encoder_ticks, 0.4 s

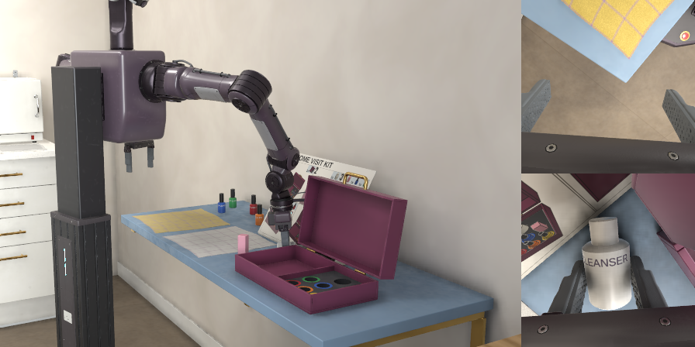R joints 82 89 -126 107 -43 -17 150, 304 -462 22, 7 -8 -99, -75 -66 0, 40. L joints 114 75 -129 139 -75 -8 76, 296 269 181, 0 0 -100, -96 -27 0, 110. Torso joints 814. Base. Camera -1158 -1817 607, 70 70 -18, 71 -71 0
2978,3065,609,3260,1557,1857,3757,40,3344,2907,582,3631,1196,1958,2913,110,814,0,0,2048

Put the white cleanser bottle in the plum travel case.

2992,3090,629,3287,1521,1848,3759,36,3344,2908,582,3632,1196,1957,2912,110,814,0,0,2048
